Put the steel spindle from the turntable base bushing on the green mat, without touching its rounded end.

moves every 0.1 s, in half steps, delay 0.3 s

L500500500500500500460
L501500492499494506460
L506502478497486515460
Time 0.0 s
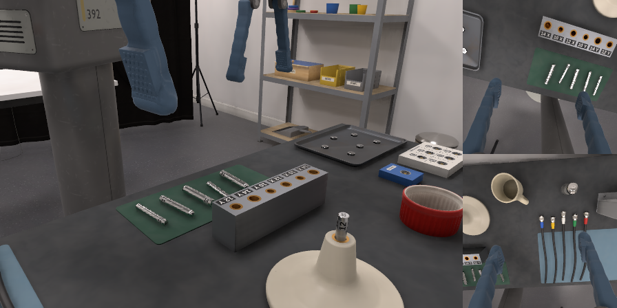C522 R478517291500600500433500425124e494481367 L514530412500600500433500425124e534454493

L512506457494474528460
L520508438490462539460
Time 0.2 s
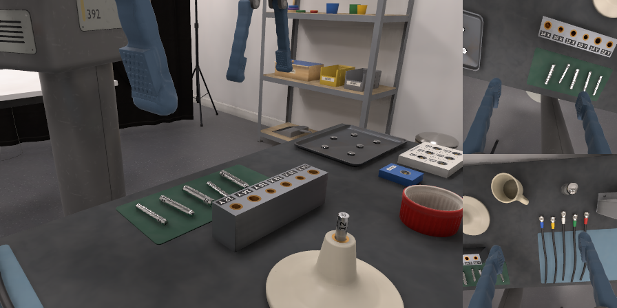C522 R478517291500600500433500425124e494481367 L514530412500600500433500425124e534454493

L525510422489454547460
L529512414487450551460
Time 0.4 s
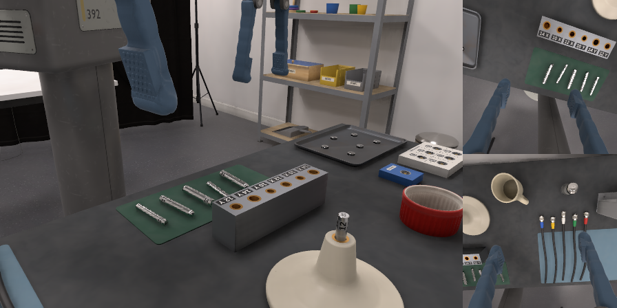C522 R478517291500600500433500425124e494481367 L514530411496600499437497423086e534455492

L532514408486448554460
L533516406486448554476
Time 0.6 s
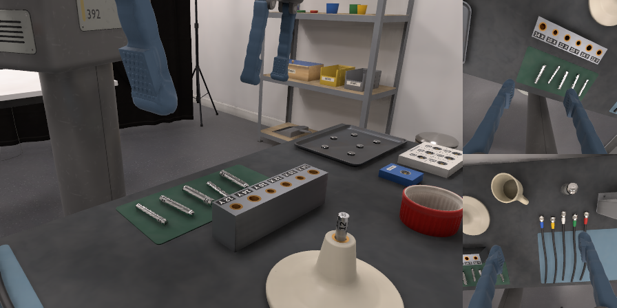C522 R478517291500600500433500425124e494481367 L516531406486599496446489417084e535459491

L536518403486448554500
L538518402486448554500
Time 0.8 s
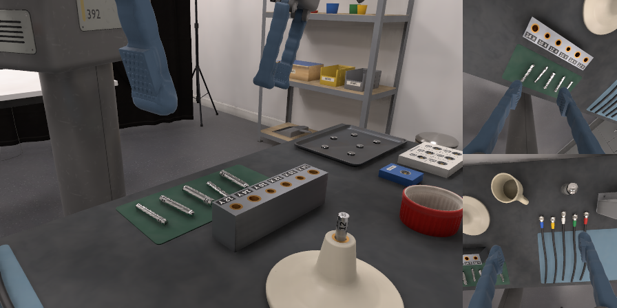C522 R478517291500600500433500425124e494481367 L518532399473596490460479411047e536465489

L538520402486446554500
L539520404486446554500
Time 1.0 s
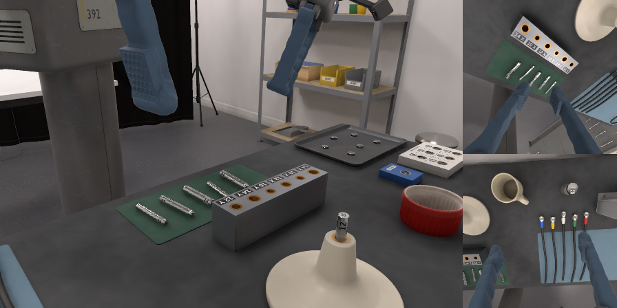C522 R478517291500600500433500425124e494481367 L521533391461590482476471407036e537472487

L537522405486446554500
L536522406486446554500
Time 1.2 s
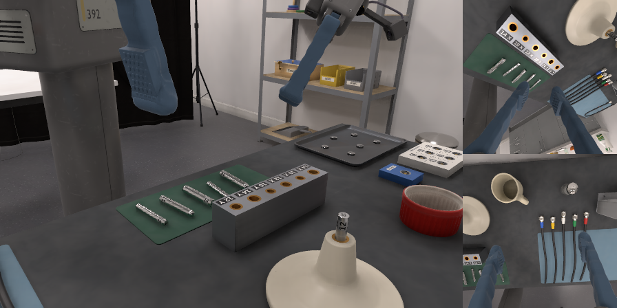C522 R478517291500600500433500425124e494481367 L523534384451583473494466406036e537479483

L534524407485446552500
L531524410485446552500
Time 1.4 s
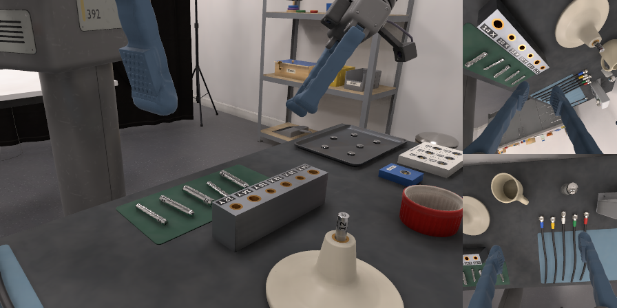C522 R478517291500600500433500425124e494481367 L526536376444574463513464408036e536486480

L529526414486444554500
L527526418486444554500
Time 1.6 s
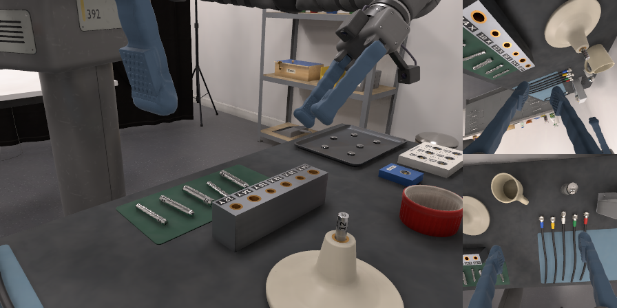C522 R478517291500600500433500425124e494481367 L529538369440564453531464412036e535493477

L524528423486444554500
L520528428486446554500
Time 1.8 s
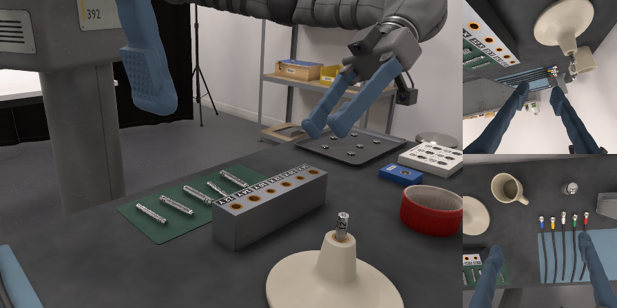C522 R478517291500600500433500425124e494481367 L531539364439556445544466417036e533500474

L513526436485448552500
L508524445487450548500
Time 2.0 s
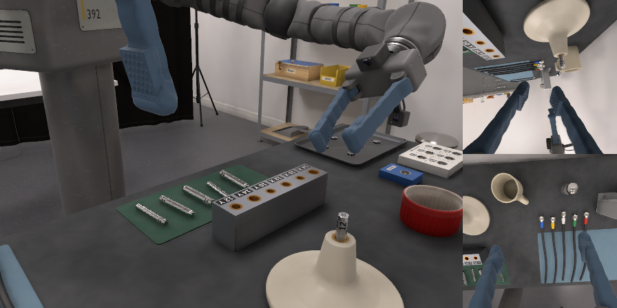C522 R478517291500600500433500425124e494481367 L533541357440546434560471425036e531507472

L504520456488456543500
L501516469492464535500
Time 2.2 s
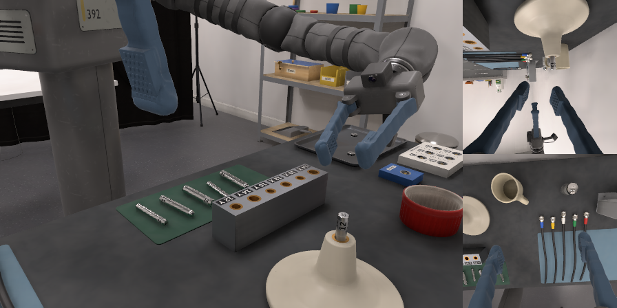C522 R478517291500600500434500425124e494481367 L535544350446532422577481439036e528514472

L501510482493476523500
L500504490
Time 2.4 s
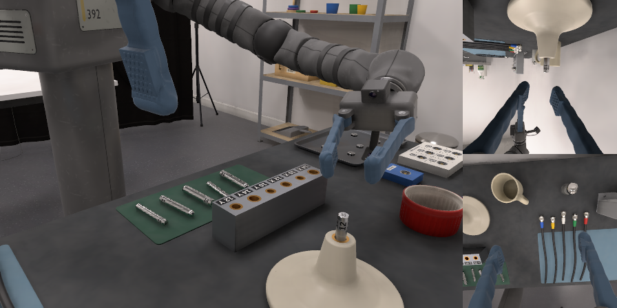C522 R478517291500600500433500425124e494481367 L536546346453523415586490450036e525521473

hold
hold
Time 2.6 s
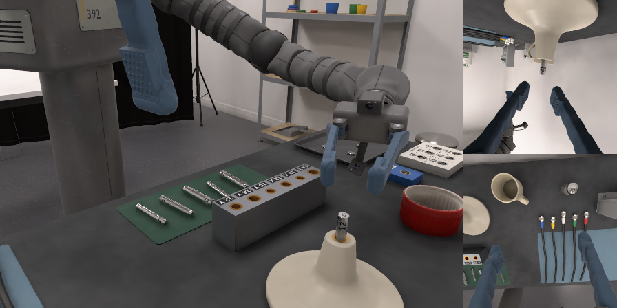C522 R478517291500600500433500425124e494481367 L536547343459517410591497458036e523527474

hold
L499502498
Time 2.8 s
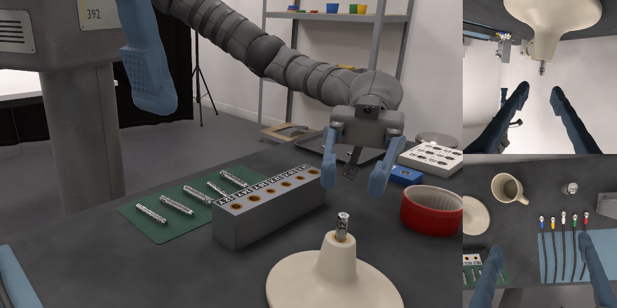C522 R478517291500600500434500425124e494481367 L536548343461515409592499461036e522530475

L494512489
L489524476
L482536461
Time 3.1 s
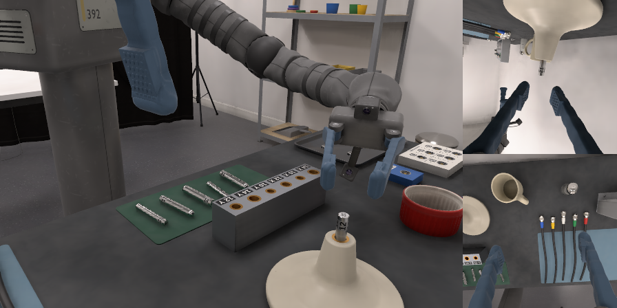C522 R478517291500600500433500425124e494481367 L536548342462514409592500462036e521530476

L477544452
L481540456
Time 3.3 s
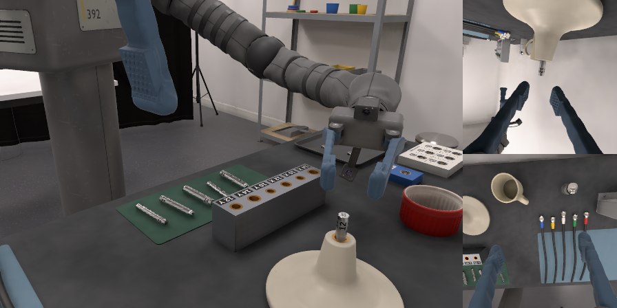C522 R478517291500600500433500425124e494481367 L536548342462514409592500462036e521530475

L484532467
L492518481
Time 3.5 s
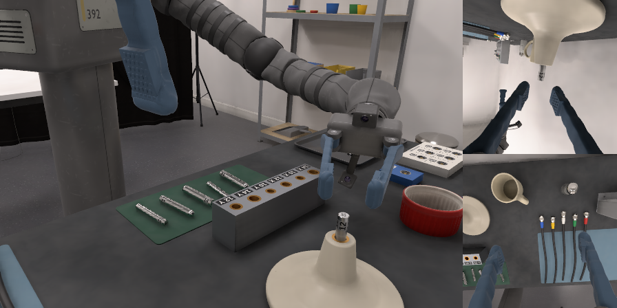C522 R478517291500600500433500425124e494481367 L534550340462514409592500462036e519531472

hold
hold
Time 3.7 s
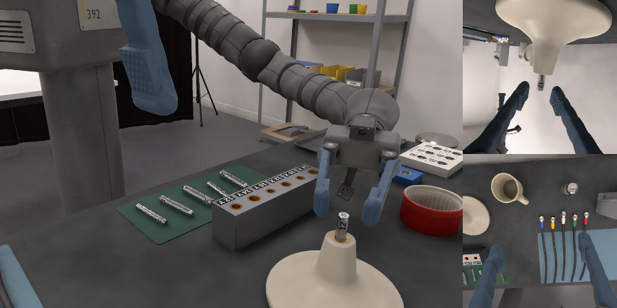C522 R478517291500600500433500425124e494481367 L533553337462514409592500461036e517531467

hold
hold
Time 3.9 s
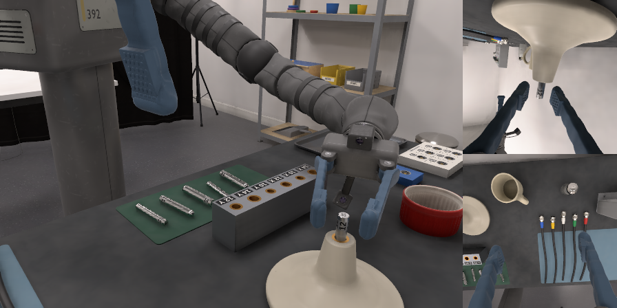C522 R478517291500600500433500425124e494481367 L532556334462514409592500461036e515531465

L500500500500500500464
hold
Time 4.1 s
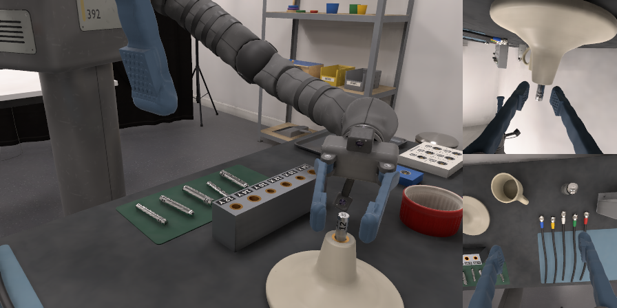C522 R478517291500600500434500425124e494481367 L532556333462514409592500462036e515531464

hold
hold
hold
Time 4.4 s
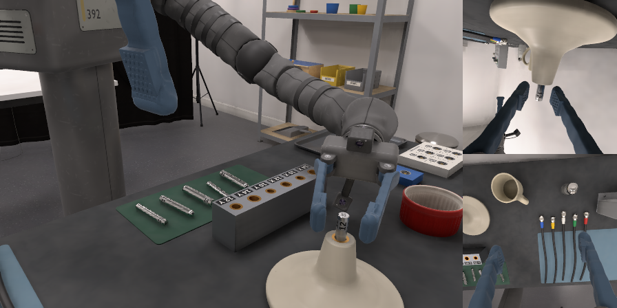C522 R478517291500600500434500425124e494481367 L532556333462514409592500462036e515531464

L500500500
L500494500
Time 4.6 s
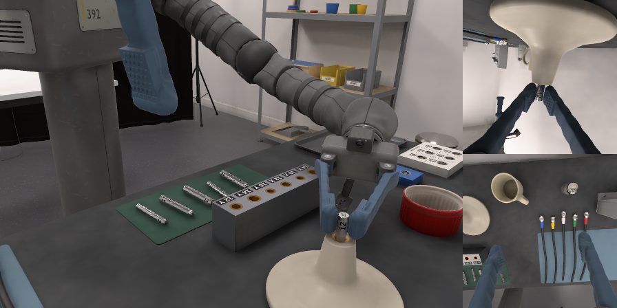C522 R478517291500600500433500425124e494481367 L532556333462514409592500462013e515531464

L500484500
L500466500
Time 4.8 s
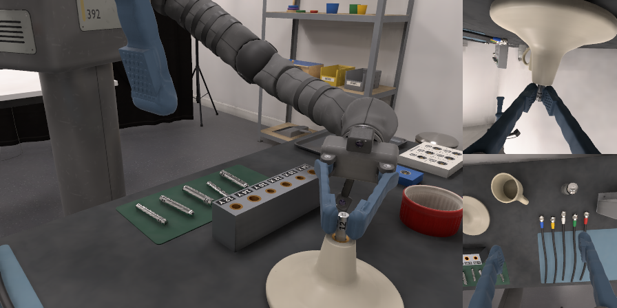C522 R478517291500600500433500425124e494481367 L532556333462514409592500462010e515531464

L501448502
L501432502
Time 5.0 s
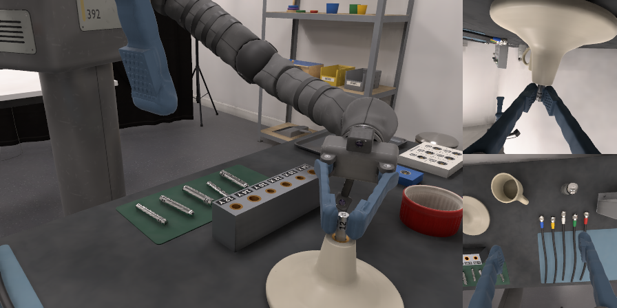C522 R478517291500600500433500425124e494481367 L532556333462514409592500462010e515531464

L501416502
L493414521506504498500
